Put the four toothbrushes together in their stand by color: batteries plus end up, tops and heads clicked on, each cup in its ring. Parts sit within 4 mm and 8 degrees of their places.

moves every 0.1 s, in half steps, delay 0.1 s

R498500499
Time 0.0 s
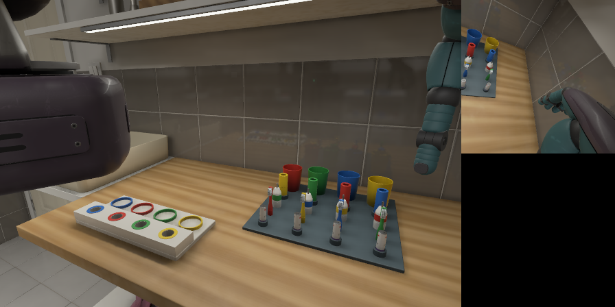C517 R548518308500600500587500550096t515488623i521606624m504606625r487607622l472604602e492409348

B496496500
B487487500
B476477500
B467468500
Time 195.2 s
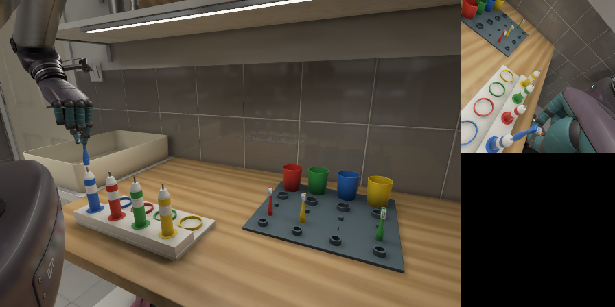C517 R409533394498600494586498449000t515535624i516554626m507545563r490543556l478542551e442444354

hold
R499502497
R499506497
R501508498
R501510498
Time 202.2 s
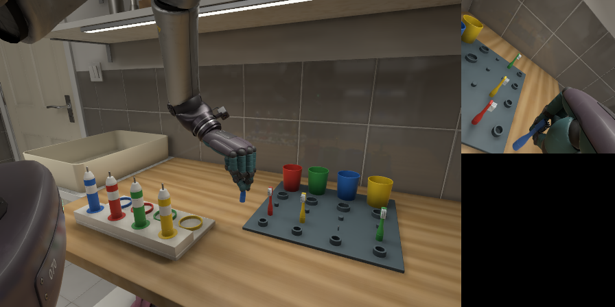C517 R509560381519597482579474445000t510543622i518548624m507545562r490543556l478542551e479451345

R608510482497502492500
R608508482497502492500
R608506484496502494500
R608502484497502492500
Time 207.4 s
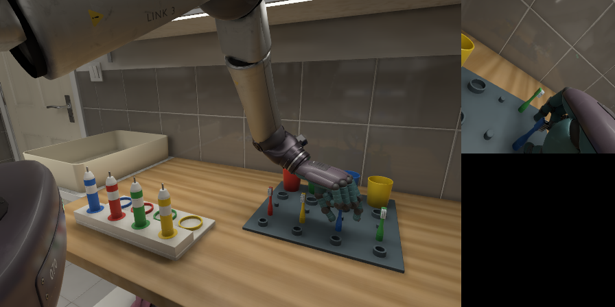C517 R554574375527594478574465443022t515521624i515573626m506544574r490540566l478539560e495470344

Rr500499501
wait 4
R501492498
R501486498
R499474497
R499464497
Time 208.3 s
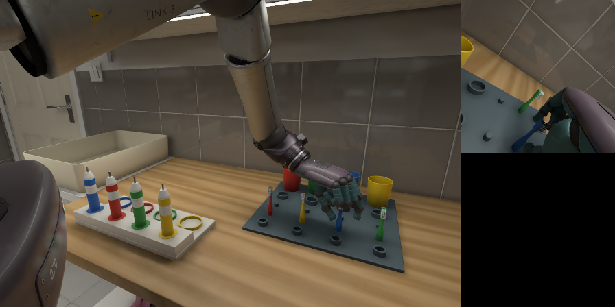C517 R554572375527594478574465443022t515521624i515573626m506544574r490540566l478539560e495469344

R499452497
R500442496
R500440496504498506500
R500442496510494513500
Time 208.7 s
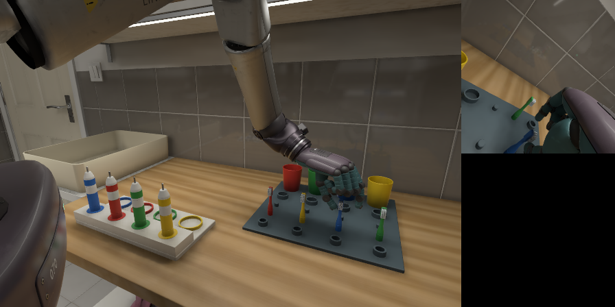C517 R554563375526594479575467443022t515521624i515573626m506544574r490540566l478539560e494463341

R502454496514492519500
R501468498515490520500
R501482498515492520500
R501490498514492517500
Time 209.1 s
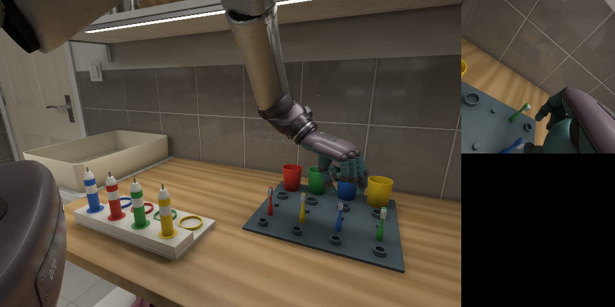C517 R554559375518598487580478444022t515521624i515573626m506544574r490540566l478539560e495455334

R501494498514492519500
R502498496515492520500
R502498496515492522500e513484464
R502498496515492520500
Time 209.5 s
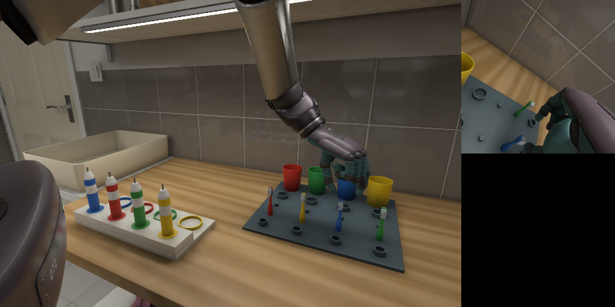C517 R554558375507600495584491447022t515521624i515573626m506544574r490540566l478539560e498452328

R499504497511492516500
R499514497507496510500
R499516497
hold
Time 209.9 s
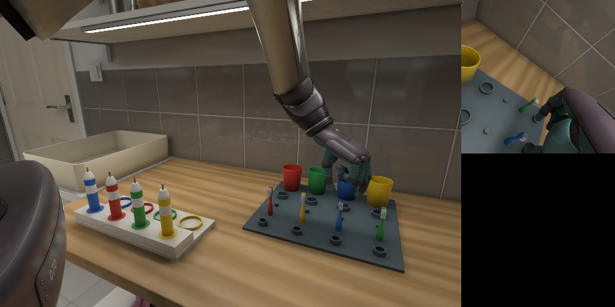C517 R554560375500600500586500449022t515521624i515573626m506544574r490540566l478539560e499452325

R499506497502500501500
hold
hold
hold
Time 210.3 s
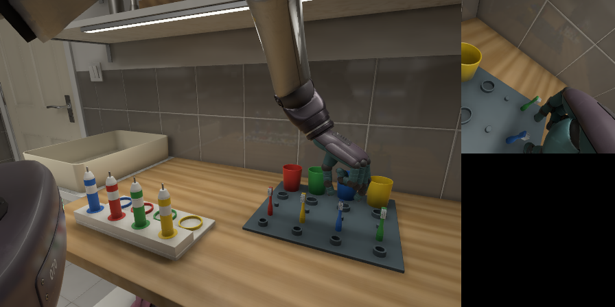C517 R554561375500600500586500449022t515521624i515573626m506544574r490540566l478539560e500452325

R499512502i500498500
R498526504t501510498i501488497m500500499r500500499l501500499
R498538504t500502500i500497500m499500500r500501500l501500500
R497540501500498500500t501514497i501486496m500500499r500500499l500500499
R498528499t499497501i499504501m500500501r500500501l500500501
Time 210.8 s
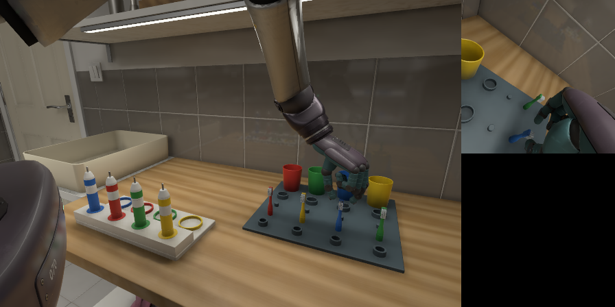C517 R554565376500600500586500449014t515526624i516566625m506544574r490540566l479539559e501455327

R499514497t500497501
R499504497500500500500m500500501
hold
hold
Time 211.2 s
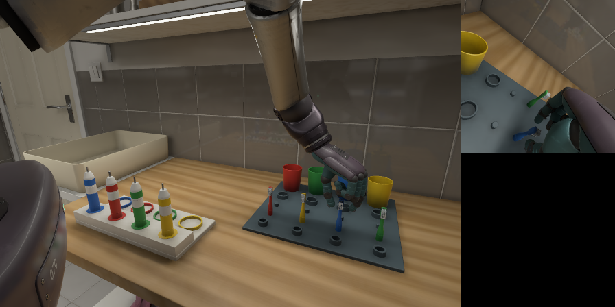C517 R553568376500600500586500450016t515525624i515569625m506544575r490540566l479539560e501457328

Rt500499500i500501500
Rt500506500i500495500
Ri500495500
Ri500495500
Rt500504500i501495500
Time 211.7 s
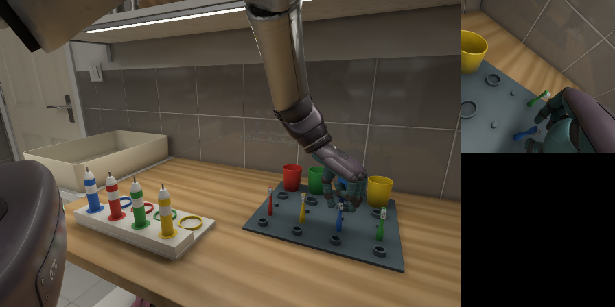C517 R553568376500600500586500450010t515529624i515565625m506543574r490540566l479539560e501457328

Rt500504500i501495500
Rt500504500i501495500
Rt500504500i500495500
Rt500504500i500495500
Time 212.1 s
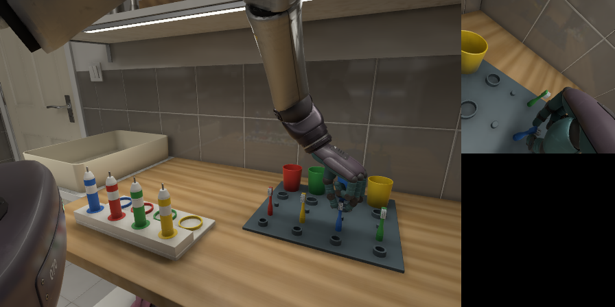C517 R553568376500600500586500450003t515534624i516560626m506543574r490540566l479539560e501457328

Rt500505500i500495500
Rt500501500i500498500
Rt500506498i501494498m500500499r500500499l500500499
Rt501511496i502488495m500500497r500500497l501500497
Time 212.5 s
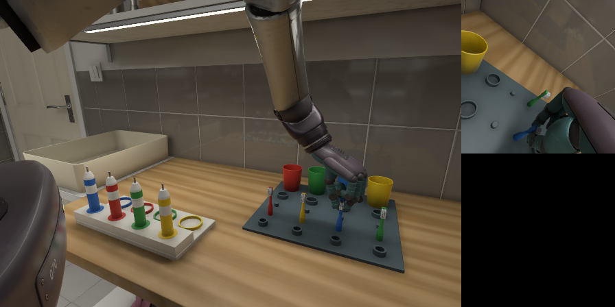C517 R553568376500600500586500450000t515535625i516557626m506543574r490540566l479539560e501457328

Rt502516494i503485494
Rm500500497r500500497l501501497
Rt502516494i503485494m500500497r500500497l501500497
Rt501516494m500500497r500500497
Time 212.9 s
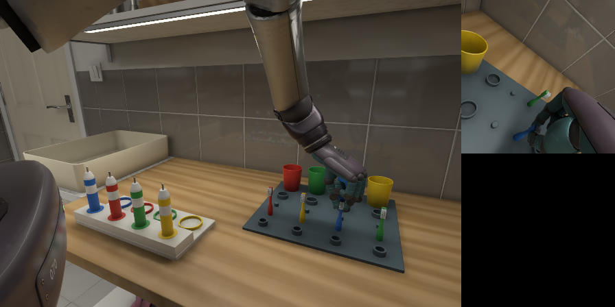C517 R553568376500600500586500450000t515537624i517555625m506544571r490540563l479539557e501457328

Ri502484493m500500497r500500497l500500498
Rt502516494m500500497r500500497l500500498
Ri501483493m500500497l500500498
Rt503520492i502480491m500500497r500501498l500501498
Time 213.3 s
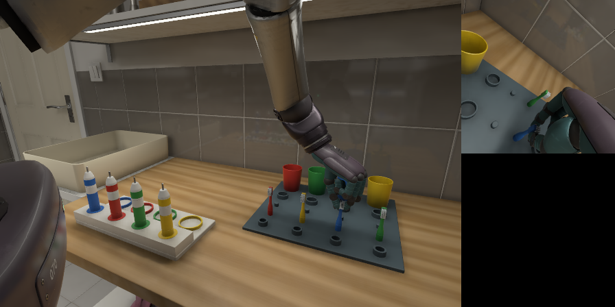C517 R553568376500600500586500450000t515537624i517555625m506544567r491540559l479539554e501457328

Rt505532484i506469483
Rt506538479i508463477m500501498
Ri506463476m500501498r499501499l500501499
hold
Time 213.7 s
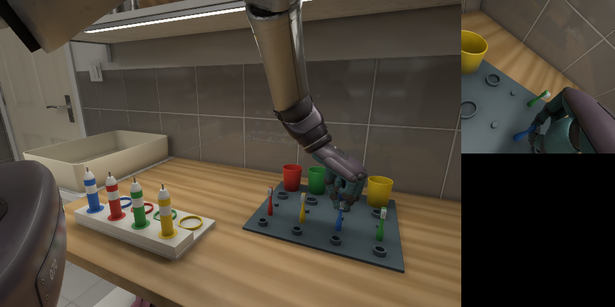C517 R553568376500600500586500450000t514538624i517555625m506544564r491541558l479540552e501457328

Rt507537479r499501499l500501499
Rr500501499l500501499
Rt506531484i506469482m500501499
Rt505524490i504476488m500501498r500501498l500501499
R499496497t505517493i503482492
R499488497r500501499
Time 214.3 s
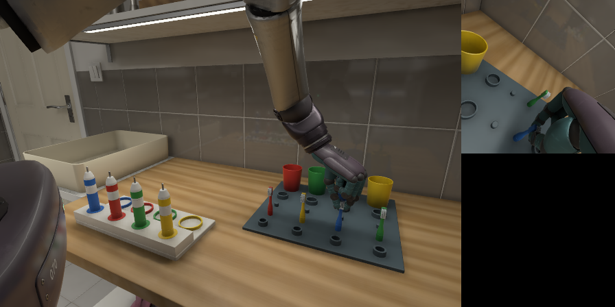C517 R553568376500600500586500450000t515538624i517555625m506546562r490543555l478542550e501457328

R499476497t504518493m500499500
R499460497
R495446496
R484424493
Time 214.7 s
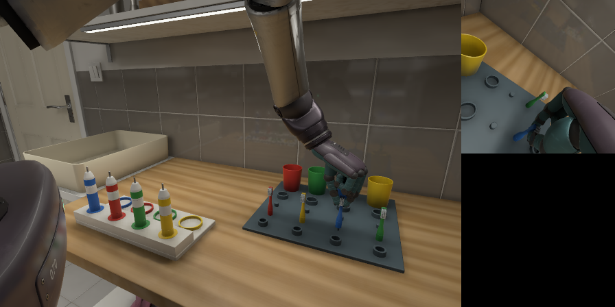C517 R553564376500600500586500450000t516537624i517555625m506545562r490543555l478542550e500453326

R467408490
R444396484
R422394479498502499500
R403402473t503521492i503481491m500500501
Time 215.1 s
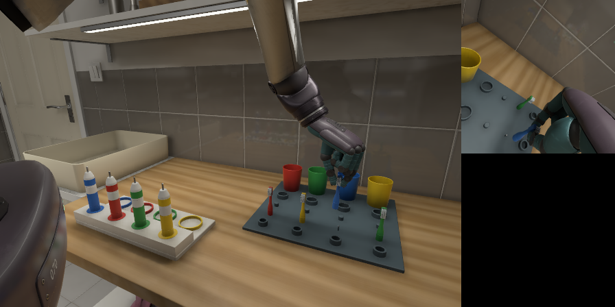C517 R548550375500600500586500450000t516537624i517555625m506545562r490543555l478542550e494442321

R388412471t503525490i504477489
R378424469497502501500t504528487i505473486
R371432470t505532484i505469482
R367442470497502501500t506535481i507466480
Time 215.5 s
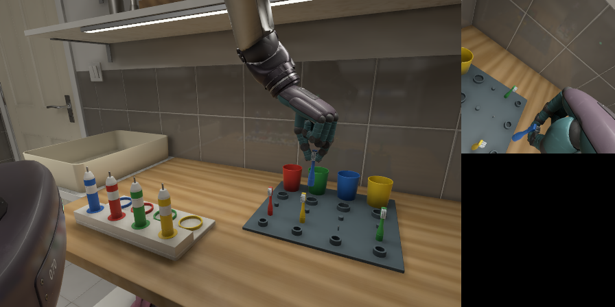C517 R530536371501600500586499449000t516538624i516555625m506545563r490543555l478542550e483429314

R363448473t506538478i508464477
R361456474
R357462477497504501500t506537479
R356468481
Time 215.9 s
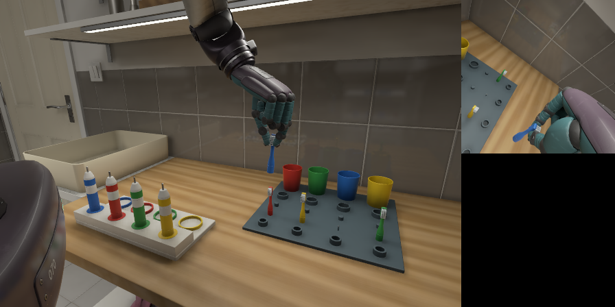C517 R508528367501600499585499448000t516539624i516555625m506545563r490543555l478542550e471421310

R353474486
R353480492
R352484499498502499500
R353490506498504499500
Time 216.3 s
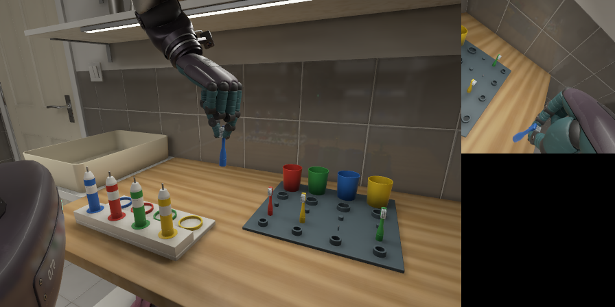C517 R485524365501600498585498447000t516539624i516555625m506545563r490543555l478542550e463418309

R353494512
R354498519499504502500
R356500529
R359500539497502501500
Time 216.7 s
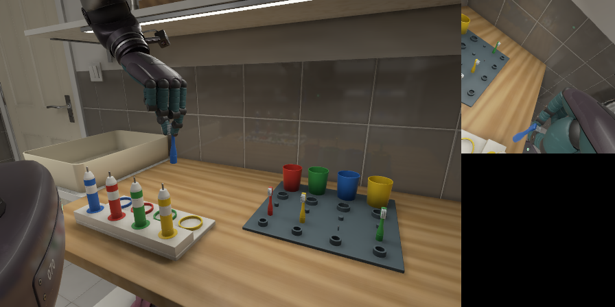C517 R462523367501600497584497445000t516539624i516555625m506545563r490543555l478542550e460419317

R362500546497502501500e472536588
R363500554497504501500
R367498560
R371498566
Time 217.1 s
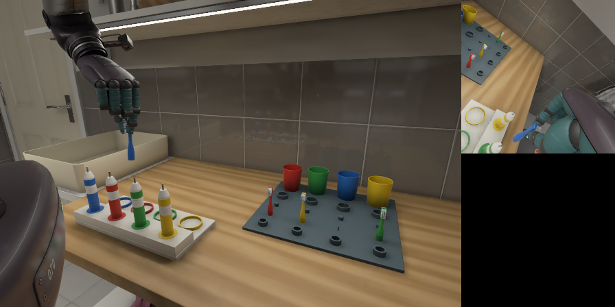C517 R439523375501600496583497444000t516539624i516555625m506545563r490543555l478542550e455426331

R375500572498502499500
R382502571t506534482i508466480
R393506569498502499500t506537479i508463476
R414510556500502500500
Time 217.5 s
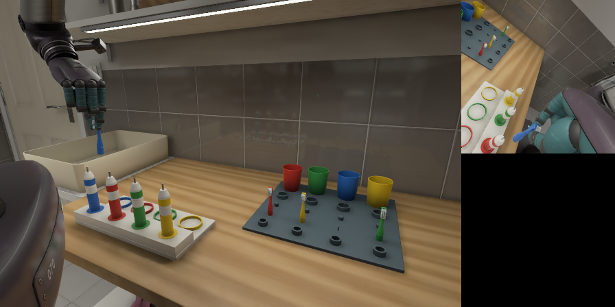C517 R420523387502600495582495443000t516538624i516555625m506545563r490543555l478542550e446436346

R436516542
R461524524
R480530511t505531484i506468482m500500499
R492524503t504523490i505475488m500501498r499501499
